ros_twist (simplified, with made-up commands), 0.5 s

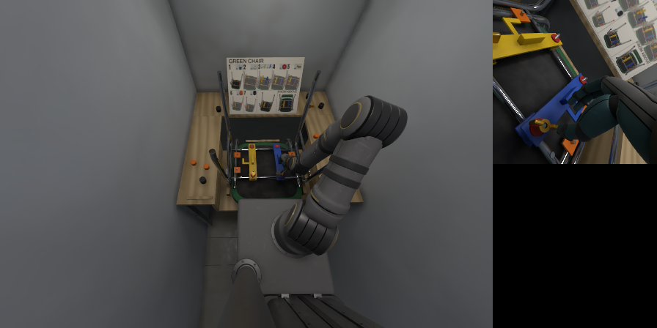R 390 -33 164, -3 -9 -100, 99 16 -4, 33, tips 12 17 104, 20 62 105, 5 62 105. Base. Head 0 62. Camera 4 158 913, 47 0 -88, 0 -100 0

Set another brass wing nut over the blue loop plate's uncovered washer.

twist: {linear: {x: 0.009, y: 0.013, z: 0.006}, angular: {x: -0.04, y: -0.06, z: -0.02}}
gripper: {position: 0.032}
thumb: {thumb_x: 0.000, thumb_y: 0.000, thumb_z: 0.000}
index: {index_x: 0.000, index_y: 0.000, index_z: 0.000}
middle: {middle_x: 0.000, middle_y: 0.000, middle_z: 0.000}
cmd_vel: {linear: {x: 0.000, y: 0.000}, angular: {z: 0.000}}
head: {pan: 0.00, tilt: 0.00}
